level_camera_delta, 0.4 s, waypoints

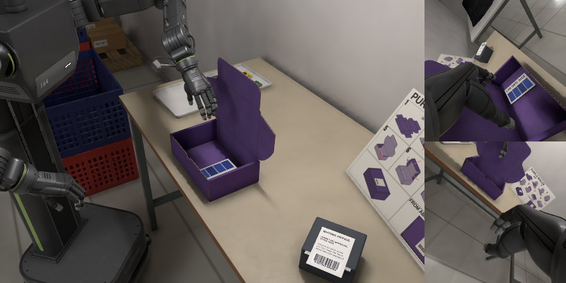R -354 654 639, 9 100 3, 91 -9 39, 26, tips 13 20 104, 18 59 106, 4 58 105, -11 59 102, -23 61 92. L -60 613 968, 10 100 1, -49 3 87, 81, tips 13 8 104, 18 -86 105, 3 -87 105, -11 -86 103, -23 -86 87. Base. Camera 802, -2 60 80, 100 3 0

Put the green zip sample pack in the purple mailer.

R500500500500500500499t500501500i500499500m500500500r500500500l500499500 L487436649502499497499t500501500i500500500m500500500r500501500l500500500 B500500500
